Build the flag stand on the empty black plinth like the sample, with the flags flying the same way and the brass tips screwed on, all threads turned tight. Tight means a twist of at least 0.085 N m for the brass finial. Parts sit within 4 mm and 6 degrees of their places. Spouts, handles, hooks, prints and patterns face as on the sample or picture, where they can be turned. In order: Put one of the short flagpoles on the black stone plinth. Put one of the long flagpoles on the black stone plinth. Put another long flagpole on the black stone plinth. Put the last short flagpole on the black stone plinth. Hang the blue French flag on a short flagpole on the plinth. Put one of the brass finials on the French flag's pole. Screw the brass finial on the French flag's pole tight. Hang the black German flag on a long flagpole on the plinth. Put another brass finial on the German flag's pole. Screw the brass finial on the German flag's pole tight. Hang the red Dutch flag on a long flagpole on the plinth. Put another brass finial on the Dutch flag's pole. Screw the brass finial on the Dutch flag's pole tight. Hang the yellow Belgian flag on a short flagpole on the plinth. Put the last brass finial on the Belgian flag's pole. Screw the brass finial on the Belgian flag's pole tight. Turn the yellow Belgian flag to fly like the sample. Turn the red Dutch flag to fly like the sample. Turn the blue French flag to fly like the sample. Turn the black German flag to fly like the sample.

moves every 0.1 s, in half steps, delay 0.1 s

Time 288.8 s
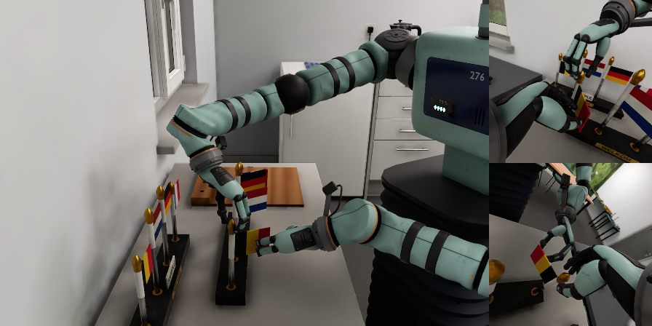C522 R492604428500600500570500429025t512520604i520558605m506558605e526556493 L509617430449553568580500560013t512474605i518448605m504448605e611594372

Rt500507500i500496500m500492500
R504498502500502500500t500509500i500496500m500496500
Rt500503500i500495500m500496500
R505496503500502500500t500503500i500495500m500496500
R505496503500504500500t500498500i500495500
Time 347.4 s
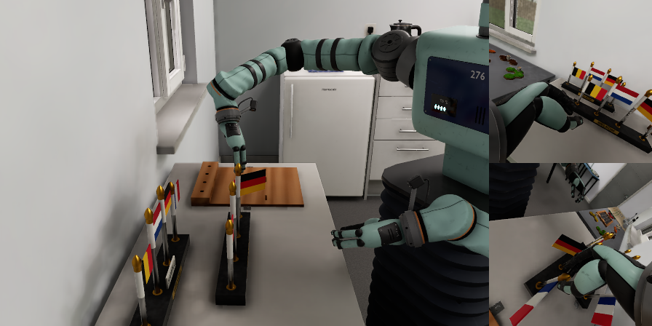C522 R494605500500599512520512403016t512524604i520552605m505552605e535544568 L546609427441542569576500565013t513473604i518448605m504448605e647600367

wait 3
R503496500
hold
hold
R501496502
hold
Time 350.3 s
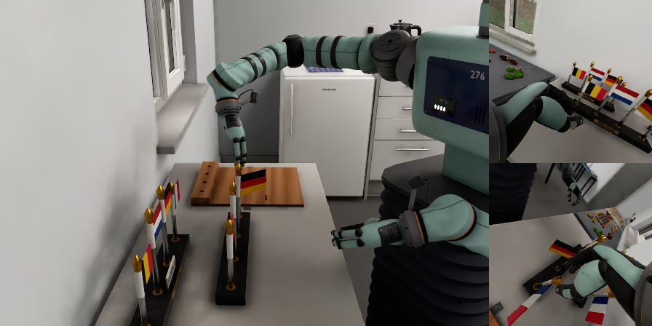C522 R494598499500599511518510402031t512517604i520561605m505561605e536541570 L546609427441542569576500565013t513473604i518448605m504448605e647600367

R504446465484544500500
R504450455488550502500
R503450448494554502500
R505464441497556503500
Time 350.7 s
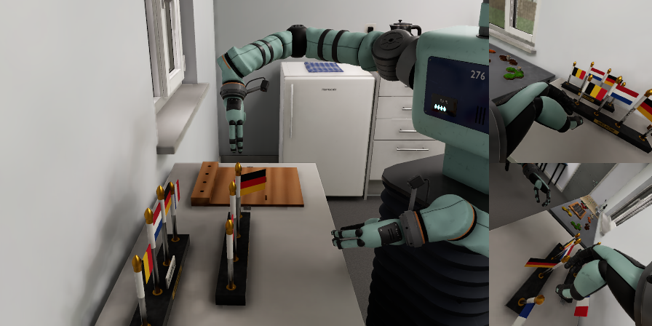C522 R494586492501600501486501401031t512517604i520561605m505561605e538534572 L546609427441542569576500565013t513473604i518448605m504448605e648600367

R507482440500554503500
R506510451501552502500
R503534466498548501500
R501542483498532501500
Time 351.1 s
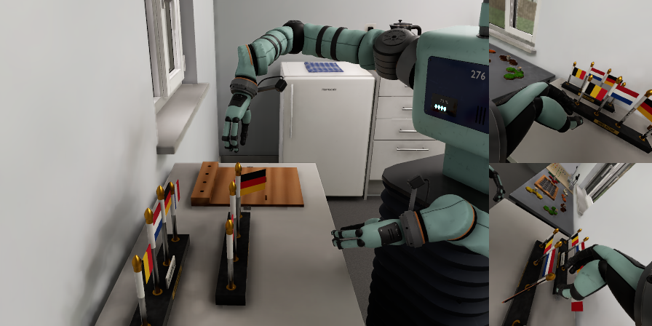C522 R495583479500600501448501415031t512517604i520561605m505561605e534532567 L546609427441542569576500565013t513473604i518448605m504448605e647600367

R502540493498514501500t500502500i500498500m500498500
R503536497500506500500t501505500m500499500
R503530500t500502500m500499500
R503516500t500503500i500498500m500499500
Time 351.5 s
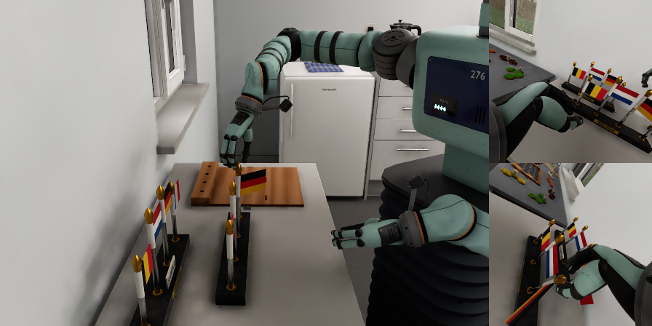C522 R495593477500600500435500424028t513519604i520560605m505560605e532537564 L546609427441542569576500565013t513473604i518448605m504448605e648600367

R501504502t500499500i500499500
hold
Ri500501500
R503496500
hold
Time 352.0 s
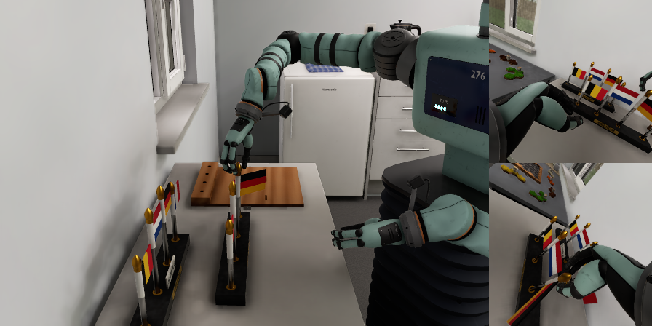C522 R495595477500600500435500424027t513520604i520559605m505559605e532538564 L546609427441542569576500565013t513473604i518448605m504448605e648600367

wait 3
Ri500499500
R501496502498500501500t500502500i500497500m500498500
Rt500508500i500495500m500492500
R503496500500502500500t500510500i500495500m500491500
Rt500504500i500495500m500495500
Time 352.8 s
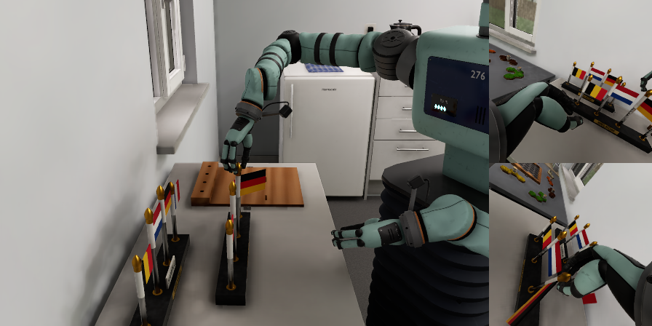C522 R495595477500600500435500424018t513524604i520556605m505554605e532538565 L546609427441542569576500565013t513473604i518448605m504448605e648600367

Rt500504500i500495500m500497500
Rt500502499i500499499m500499499
Rt501506498i500498499m500497499
R503496500500498500500t501508497m500497498
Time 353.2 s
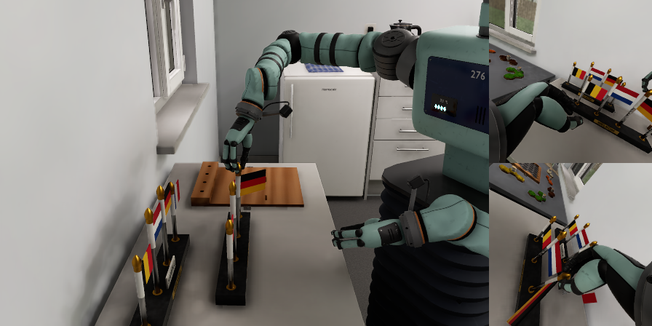C522 R495595477500600500434500425012t513527604i520552605m505551605e532538565 L546609427441542569576500565013t513473604i518448605m504448605e648600367

R503496500500496500500i499497499m500496498
R499496496501484502500t500507498i499496499
R496496493504468502500
R495496491509446498500t500507498m500496499
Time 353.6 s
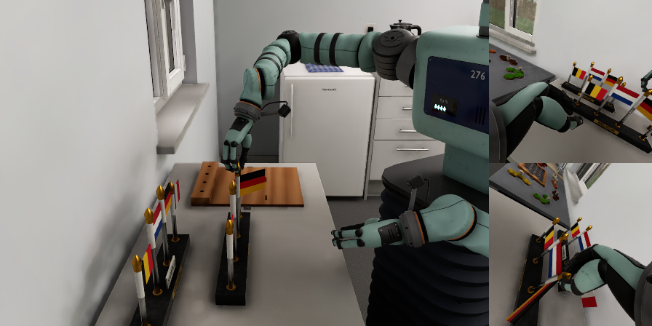C522 R495595477499600501442500419010t513529604i520552605m505551605e532538564 L546609427441542569576500565013t513473604i518448605m504448605e648600367

R494496492510426497500
R498496494510418494500t500509497m500495498
R502494496510420494500t501510497i499495499m500494498
R503494497506436495500t501511496i499495498
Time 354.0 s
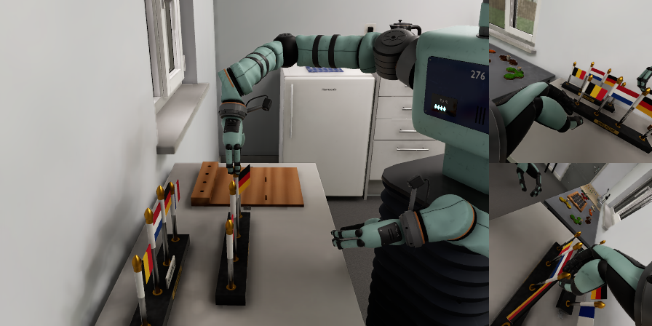C522 R493595476500600509493509401010t513528604i520552605m505551605e529540559 L546609427441543569576500565013t513473604i518448605m504448605e648600367

R504496499505458496500t501512496
R504496499504480499500i499495498
R503496500503494500500
R503496500
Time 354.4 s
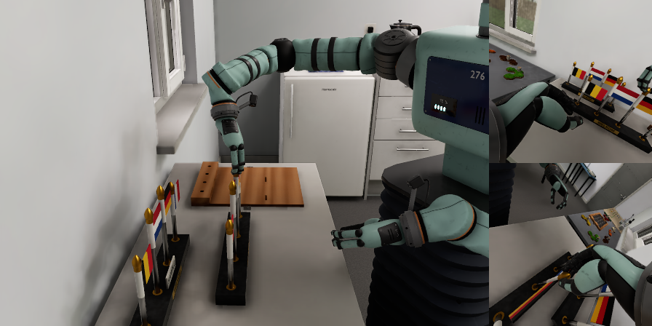C522 R493595475500599512520512403010t513528604i520551605m506550605e526542553 L546609427441542569576500565013t513473604i518448605m504448605e648600367

hold
R503496500500500500500
R501496502500496500500
R501496502500494500500
R500498500
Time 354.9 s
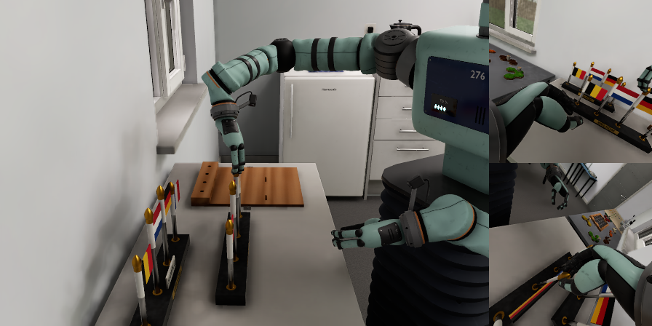C522 R493595476500599512521512403010t513528604i520551605m506550605e526542553 L546609427441542569576500565013t513473604i518448605m504448605e648600367

R500500500t500509497i500496499m499496498
R503500500t500503499i500499499m500498499
Rt500499500i500501500m500501500
Rt500499500i500502500
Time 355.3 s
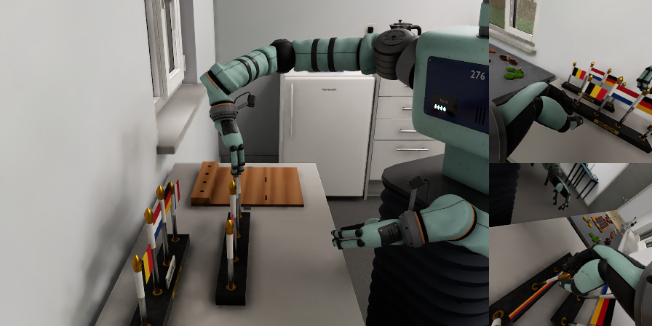C522 R493595475500599512523511403010t513528604i520551605m505550605e526543552 L546609427441542569576500565013t513473604i518448605m504448605e648600367

Rt500499500i500502500m500502500
Rt500498500i500503500m500503500
Rt500494500i500506500m500508500
Rt500492500i500507500m500509500
Ri500505501
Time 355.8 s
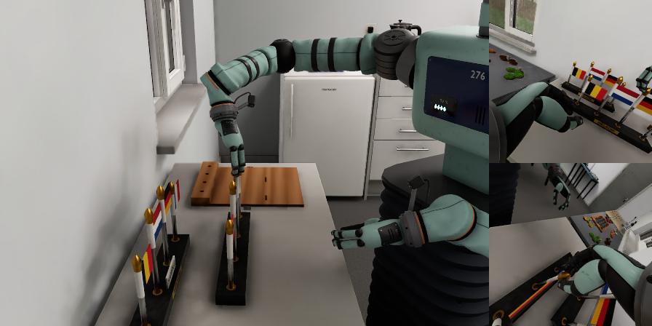C522 R493595476500599512523512403018t513524604i520556605m505555605e526543552 L546609427441542569576500565013t513473604i518448605m504448605e648600367

Rm500503501
hold
R503494500
R503480500
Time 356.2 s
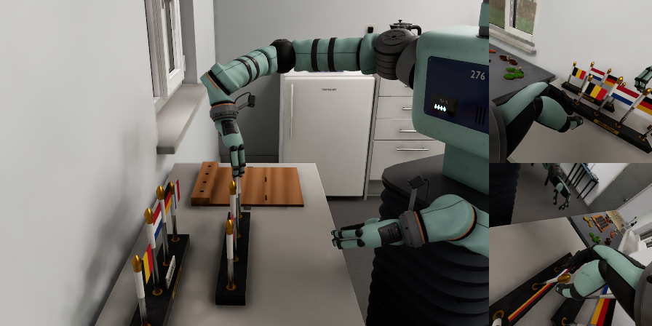C522 R493595476500599512523512403030t513518604i520561605m505561605e526543552 L546609427441542569576500565013t513473604i518448605m504448605e648600367

R503462500
R502446496496500498500
R503438487490500498500
R502438465486502499500
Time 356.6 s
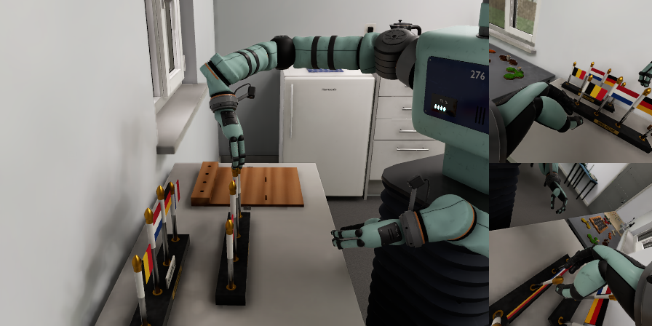C522 R493588475500599511523510403030t513518604i520561605m505561606e526540553 L546609427441542569576500565013t513473604i518448605m504448605e648600367

R501444436483504499500
R500472416489504499500
R501502405496504501500
R501524402498506501500
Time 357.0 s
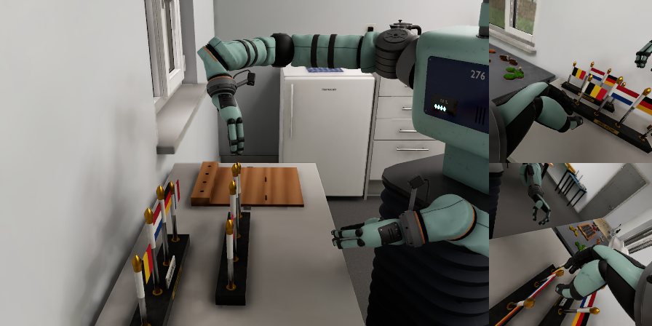C522 R493578462502600501521500402030t513518604i520561605m505561606e523538546 L546609427441542568576500565013t513473604i518448605m504448605e648600367

R503534407500506503500
R502544412500504503500e490522422
R502552418498504504500e494526424
R502554428498506504500
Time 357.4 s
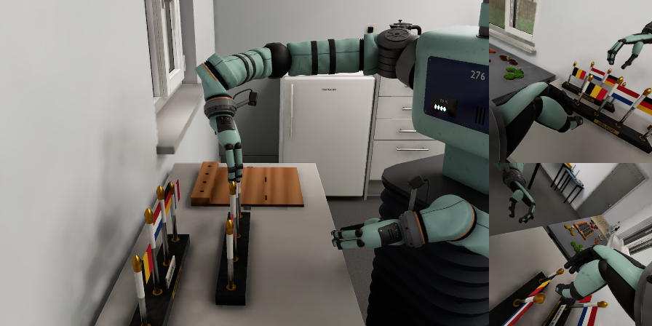C522 R493586442501600501517500402030t513518604i520561605m505561606e519543529 L546609427441542569576500565013t513473604i518448605m504448605e648600367

R501554439
R502550462
R501542483
R500536497498502501500
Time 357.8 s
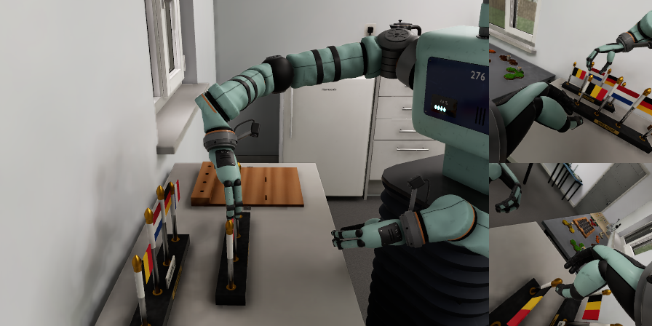C522 R493598428500600500515500401030t513518604i520561606m505561606e520549516 L546609427441542569576500565013t513473604i518448605m504448605e648600367

R501530502
R503516503
hold
hold
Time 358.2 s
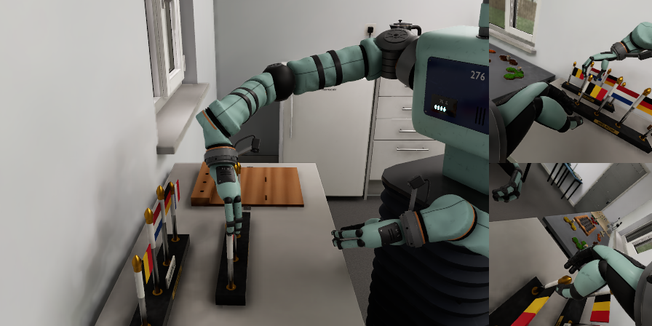C522 R493604428500600500514500401030t513518604i520561605m505561606e520553515 L546609427441542569576500565013t513473604i518448605m504448605e648600367

hold
R500498497
R499498493
R499498493
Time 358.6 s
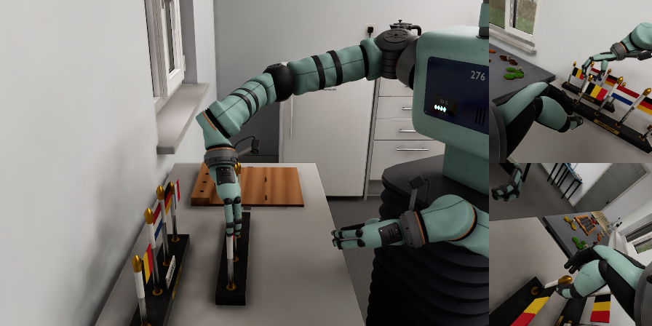C522 R492605427500600500514500401030t513518604i520561606m505561606e520553514 L546609427441542569576500565013t513473604i518448605m504448605e648600367

R500496494
R502496496
R503496495
R503498495
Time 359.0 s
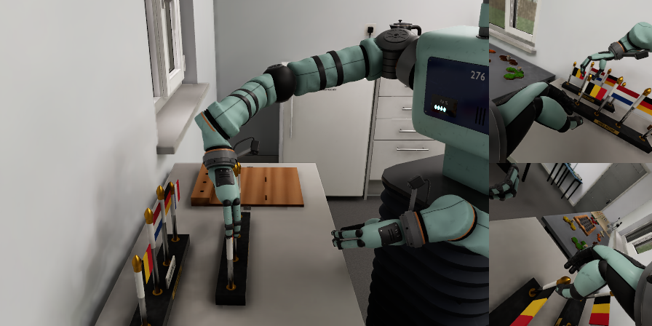C522 R492605426500600500514500401030t513518604i520561605m505561606e521553512 L546609427441542569576500565013t513473604i518448605m504448605e648600367

R502498496
R502496496
hold
hold
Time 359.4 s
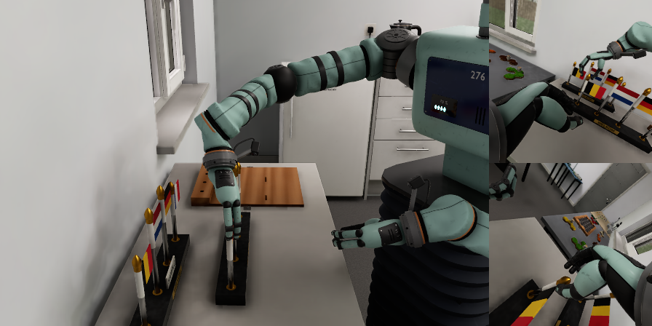C522 R492604424500600500514500401030t513518604i520561605m505561606e521554511 L546609427441542569576500565013t513473604i518448605m504448605e648600367

R503498503
R502498506
hold
R502496506
hold
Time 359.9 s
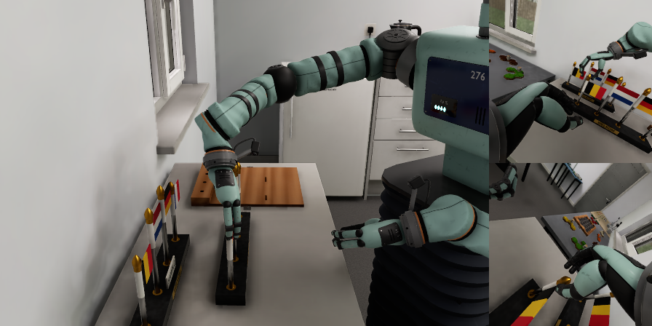C522 R492605425500600500514500401030t513518604i520561606m505561606e521554511 L546609427441542569576500565013t513473604i518448605m504448605e648600367

hold
R503498503
hold
R503496503
R503496503
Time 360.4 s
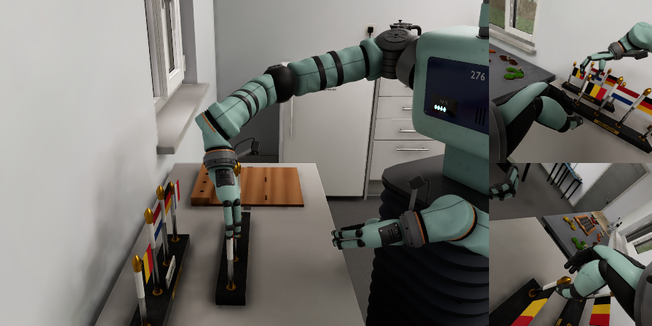C522 R492605425500600500514500401030t513518604i520561606m505561606e521554512 L546609427441542569576500565013t513473604i518448605m504448605e648600367

R501496504
hold
R502498506
R502498506
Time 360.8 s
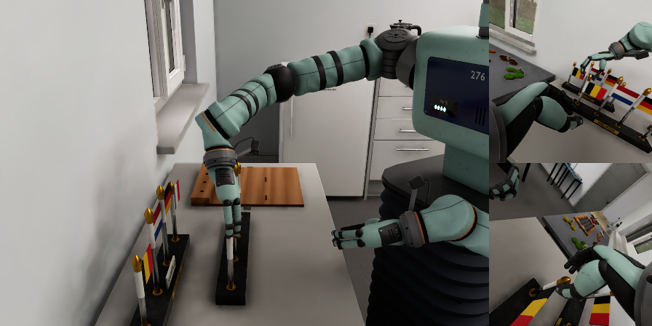C522 R492604426500600500514500401030t513518604i520561605m505561606e521554513 L546609427441542569576500565013t513473604i518448605m504448605e648600367

R502496506
hold
hold
hold
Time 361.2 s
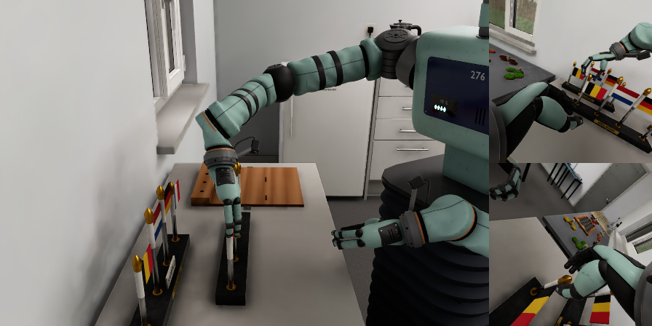C522 R492605427500600500514500401030t513518604i520561605m505561606e521554514 L546609427441542569576500565013t513473604i518448605m504448605e648600367

R501480502
R503462503
R506450510
R511444522
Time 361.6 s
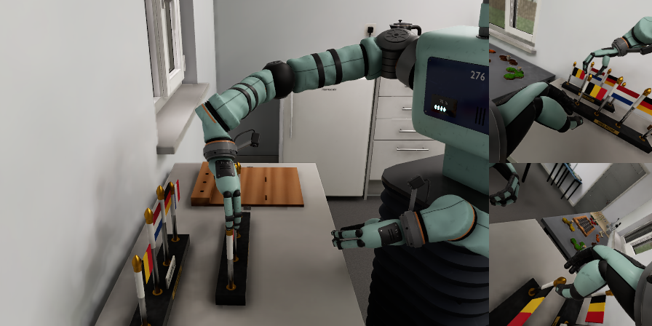C522 R492600427500600500514500401030t513518604i520561605m505561606e520552514 L546609427441542569576500565013t513473604i518448605m504448605e648600367

R526446543e494462555
R538454564e496464574
R538464580502500499500
R529476585
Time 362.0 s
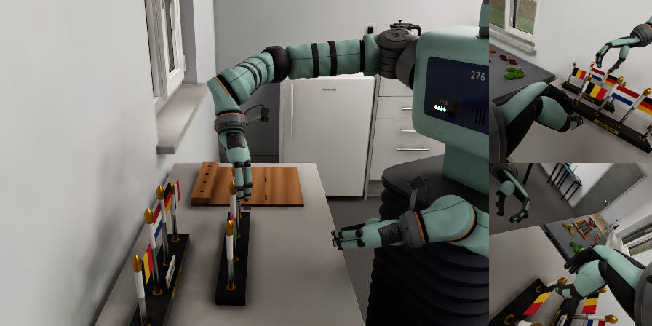C522 R498589438499600500514500401030t513518604i520561605m505561606e519544526 L546609427441542569576500565013t513473604i518448605m504448605e648600367

R494490570
R461504551
R463520528
R479528510
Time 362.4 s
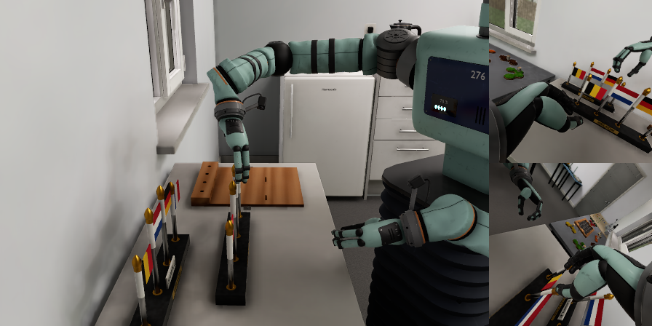C522 R495588451500600500514500401030t513518604i520561605m505561606e521543539 L546609427441542569576500565013t513473604i518448605m504448605e648600367

R494530502
R501526502
R503514500
hold
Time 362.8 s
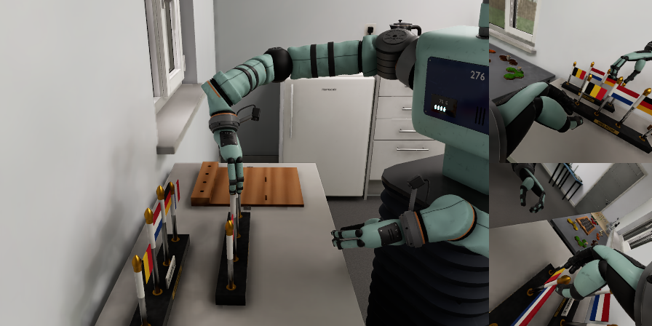C522 R493595452500600500514500401030t513518604i520561605m505561606e521546539 L546609427441542569576500565013t513473604i518448605m504448605e648600367

hold
R502498499
R502498496
R502496493
R504496492
